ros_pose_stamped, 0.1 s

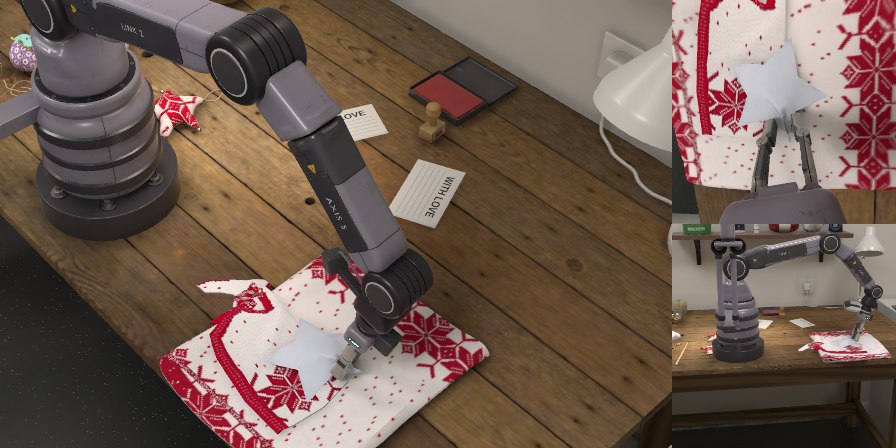R 486 29 36, -33 -6 -94, -19 98 0, 20. Camera 1099 -522 1099, -53 46 -71, 67 74 -1
pose: {position: {x: 0.4859, y: 0.0288, z: 0.0355}, orientation: {x: 0.092, y: -0.981, z: 0.016, w: 0.172}}
gripper: {position: 0.0196}

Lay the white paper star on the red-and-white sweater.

pose: {position: {x: 0.4858, y: 0.0288, z: 0.0358}, orientation: {x: 0.092, y: -0.981, z: 0.016, w: 0.171}}
gripper: {position: 0.0297}
